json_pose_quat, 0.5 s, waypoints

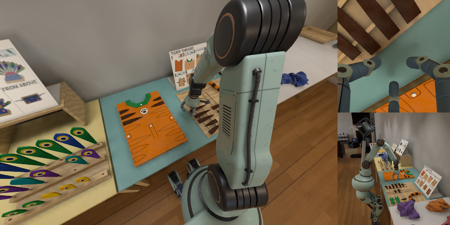R 362 -153 74, 1 1 -100, -32 95 1, 47, tips 0 -31 147, 27 16 147, -27 16 146. Base. Head -28 55. Camera 39 176 692, 50 -27 -82, -47 -88 0
{"arm": {"position": [0.362, -0.153, 0.074], "rotation": [0.006, -0.160, 0.987, 0.005], "gripper": 0.047, "thumb": [0.000, -0.031, 0.147], "index": [0.027, 0.016, 0.147], "middle": [-0.027, 0.016, 0.146]}, "base": [0.000, 0.000, 0.000], "head": [-0.492, 0.967]}

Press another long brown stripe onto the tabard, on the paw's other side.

{"arm": {"position": [0.335, -0.216, 0.056], "rotation": [0.005, -0.238, 0.971, -0.001], "index": [0.028, 0.015, 0.146], "middle": [-0.026, 0.016, 0.147]}}
